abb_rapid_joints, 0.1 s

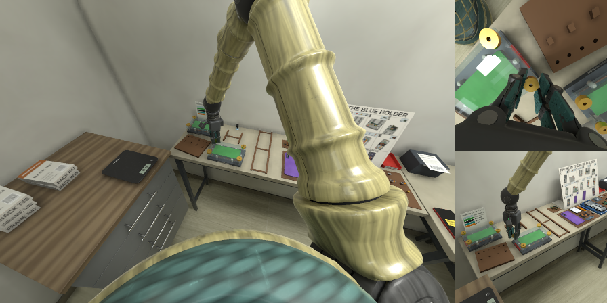R joints 131 1 6 96 -8 -35 103, 790 -177 69, 0 0 -100, 100 -4 0, 24. Torso joints 664. Base. Head -19 46. Camera 126 -27 663, 66 -23 -72, -33 -95 0
MoveAbsJ [130.6,0.6,5.6,95.9,-8.3,-35.4,102.6], vmax, fine, tool0;
g_MoveTo 24.4;
Set_torso [663.7];
Set_base [0.0,0.0,0.0];
Set_head [-19.0,46.0];

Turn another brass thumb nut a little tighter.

g_MoveTo 11.8;
Set_head [-18.8,46.0];
